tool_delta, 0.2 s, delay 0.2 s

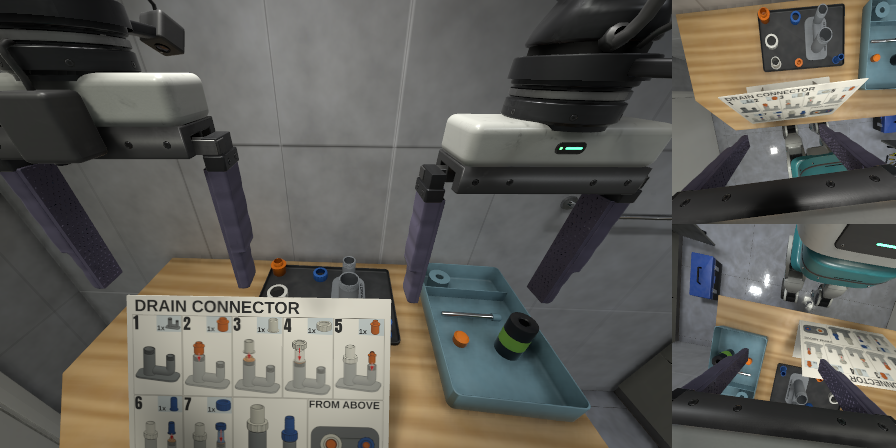R 150 193 182, 0 100 0, -100 0 0, 128. L -159 166 178, 0 100 0, 100 0 0, 128. Base. Camera 567, 0 53 85, 100 0 0

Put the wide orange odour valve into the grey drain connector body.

R500500500500500500500 L500500500500500500500 B511499376
